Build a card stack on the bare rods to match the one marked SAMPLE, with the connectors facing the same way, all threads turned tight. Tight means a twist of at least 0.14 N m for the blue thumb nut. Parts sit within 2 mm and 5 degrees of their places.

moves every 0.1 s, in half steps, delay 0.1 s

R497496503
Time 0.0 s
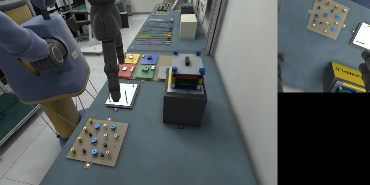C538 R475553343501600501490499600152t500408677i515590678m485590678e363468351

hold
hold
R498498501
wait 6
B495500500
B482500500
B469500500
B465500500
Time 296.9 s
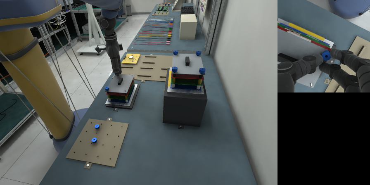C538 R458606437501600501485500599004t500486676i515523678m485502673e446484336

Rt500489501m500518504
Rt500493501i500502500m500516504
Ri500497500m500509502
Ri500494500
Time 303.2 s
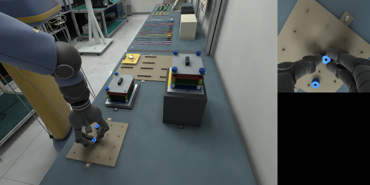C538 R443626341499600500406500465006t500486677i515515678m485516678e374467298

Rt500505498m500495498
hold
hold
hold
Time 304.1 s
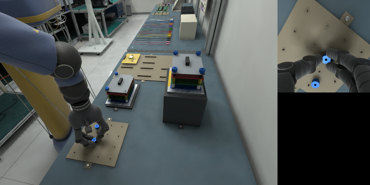C538 R443626341499600500406500465006t500486677i515514677m485516678e374467298

R496460501t500507497i500495499
R499438503
R502424506500498500500m500494498
R506418517500486500500i500495498m500493498
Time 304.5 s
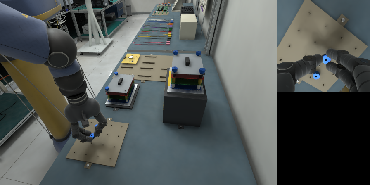C538 R443614341500600500406500465006t500486676i515514678m485516678e367463297

R512422532500472500500
R525436551500452500500
R535452570501434502500
R542470585499420503500
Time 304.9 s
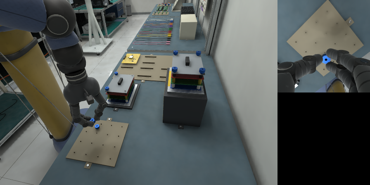C538 R448601352500600501423500436006t500486676i515514678m485515678e369463297

R545482593499414503500
R544490597500412500500
R544496595502410499500e594520524
R544498595500410500500e597520527
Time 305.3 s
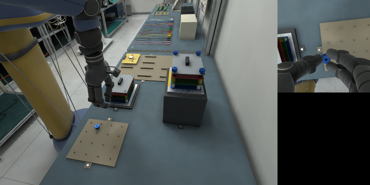C538 R457599371500600500476500403006t500486676i515514678m485515678e388469301

R549496600500404500500e606522535
R543500593501412502500
R537504583503424501500
R527506563502442499500
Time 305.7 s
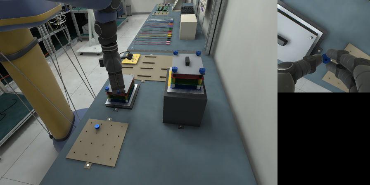C538 R467599391499600500542500409006t500486676i515514678m485515678e410474310

R515508541499462498500
R507504521500482500500
R501500508502494499500
hold
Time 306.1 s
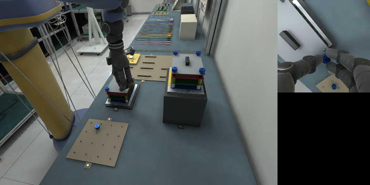C538 R469601396499600500558500418006t500486676i515514678m485515678e415476313

hold
hold
R502498506496500501500
R503500510494500500500
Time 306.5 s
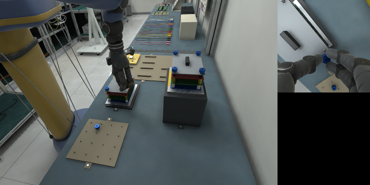C538 R470601397499600499558500418006t500486676i515514678m485515678e416476313

R504502511494500500500
R502502512494500502500
R501502508494500502500
R501504508
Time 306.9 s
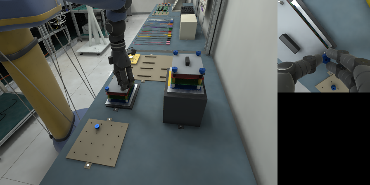C538 R471602398499600495558497418006t500486676i515514678m485515678e421477316

R500508506498500501500
R499508503
R498508501
R496508501
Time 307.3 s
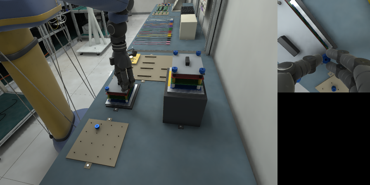C538 R471604399498600494558496418006t500486676i515514678m485515678e423478317

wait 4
Rm500493497
hold
hold
hold
R498498501505510496500
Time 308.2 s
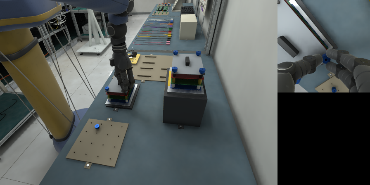C538 R471605399498600494558496418005t500486676i515514678m485515678e423479317

R500500500511526494500
R499500498509556495500
R500500500503582497500
R501500502500576500500
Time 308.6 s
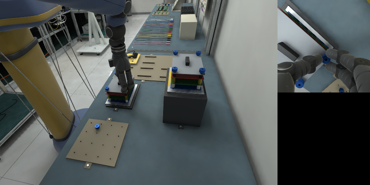C538 R471605399501600500531499405006t500486676i515514677m485515677e418479314

R501500502500552500500
R501500502500538500500
R498500501500534500500
R498500501500534500500
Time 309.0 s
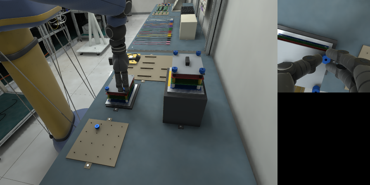C538 R472605399500600500493500400005t500486676i515514677m485515677e417480314

R498500501500532500500e497496497
R498500501500532500500
R498500501500546500500
R500500500500572500500
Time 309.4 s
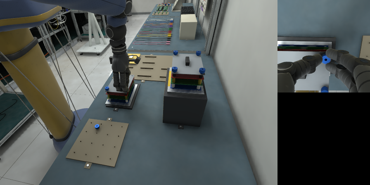C538 R472605399500600500468500405005t500486676i515514677m485515677e417480314

R500500500500590500500
R500500500500596500500
R500498500500596500500e495500497
R497498499500596500500
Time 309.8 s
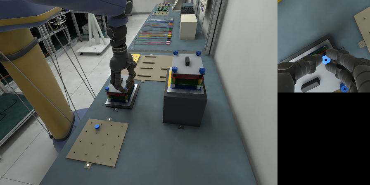C538 R473605398500600501416501445005t500486676i515514677m485515677e416480314

R497500499500594500500
R496500499500596500500
R496498501500596500500e495500497
R496498501500594500500
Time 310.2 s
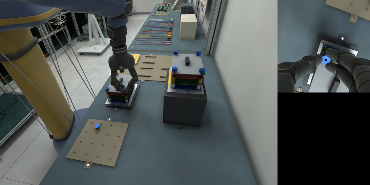C538 R473605397501600501401501513005t500486676i515513677m485514677e415481313

R496500501500596500500
R494500502500596500500
R494498502500594500500
R494498502500594500500e495500497
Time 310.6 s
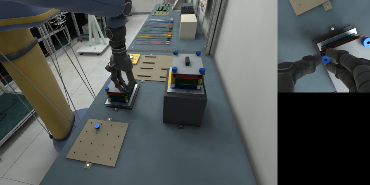C538 R472605397501600501434500575005t500486677i515513677m485514677e414482313

R495500504500596500500
R495498504500596500500
R495498504500596500500
R496500506500594500500
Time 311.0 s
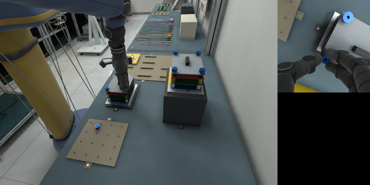C538 R471605396501600500499500600005t500485677i515513677m485514677e413483313

R496498506500596500500e497502499
R497498505502594499500
R497498505502594499500
R497498505500596500500
